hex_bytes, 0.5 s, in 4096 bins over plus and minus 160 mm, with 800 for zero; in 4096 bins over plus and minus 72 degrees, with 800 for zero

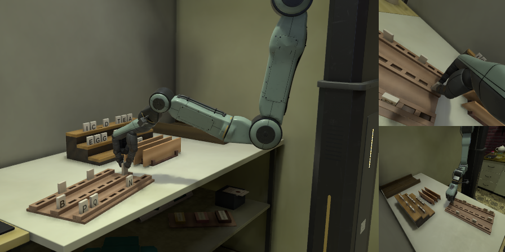R -214 416 1381, -5 100 2, -89 -5 45, 0, tips 19 45 149, 22 68 151, 8 52 85, -13 49 75. Base. Camera 477, 0 20 98, 100 -1 0

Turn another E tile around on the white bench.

7B59147257FE80F6A0FFF80080080080080080080180E7C280080D7DF800800800
